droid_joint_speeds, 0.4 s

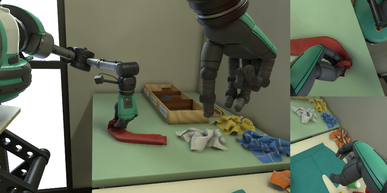R joints -4 103 23 101 112 -61 -12, 503 -380 278, -1 1 -100, 89 45 0, 49, tips 15 15 125, 23 79 126, 6 79 126, -10 40 66, -22 39 59. L joints 71 43 -76 110 68 -99 -10, 401 166 42, -18 67 -72, -19 70 69, 0, tips 17 -45 122, 25 -58 125, 5 -54 123, -10 -43 56, -22 -42 51. Torso joints 219. Base. Camera 312 -685 377, 22 94 -26, 98 -21 4

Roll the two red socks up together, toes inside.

[0.00, 0.00, 0.00, 0.00, 0.00, 0.00, 0.00, 0.49, 0.000, 0.000, 0.000, 0.000, 0.000, 0.000, 0.000, 0.000, 0.000, 0.000, 0.000, 0.000, 0.000, 0.000, 0.000, 0.09, -0.29, -0.19, -0.24, -0.06, -0.19, 0.08, 1.00, 0.000, -0.003, -0.002, -0.002, 0.002, -0.002, 0.000, 0.000, 0.000, 0.000, 0.000, 0.000, 0.000, 0.000, 0.000, 0.001, 0.000, 0.000, 0.000]
